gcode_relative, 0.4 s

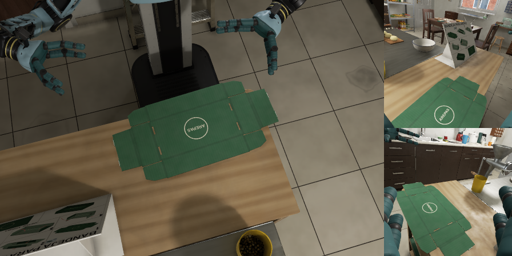R 342 -349 315, 56 82 -15, 83 -54 17, 112, tips 19 -66 131, 19 66 131, -19 66 131, -19 -66 131. L 420 111 312, 54 -83 -11, -82 -56 13, 112, tips 19 94 113, 19 -92 114, -19 -92 114, -19 92 114. Base. Camera 907 -174 1165, -34 10 -93, 28 96 0

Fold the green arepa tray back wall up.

T1 G91 G1 X-3.3 Y4.2 Z2.3 A-0.1 B-0.1 C0.0 S111.7
T2 G91 G1 X-3.2 Y4.1 Z0.9 A-0.1 B-0.1 C0.0 S111.7
M100 (base) 8.5 -13.1 -0.8
